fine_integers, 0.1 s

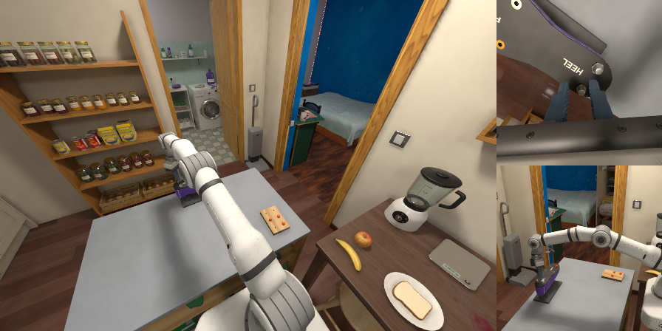R 785 136 186, 0 0 -100, -67 74 0, 25. Base. Camera 2 112 791, 71 -36 -61, -45 -89 0
78541,13618,18640,11237,-29275,22,2513,0,0,0

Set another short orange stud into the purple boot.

74527,9615,19504,14113,-28001,29,2512,12,-1,0
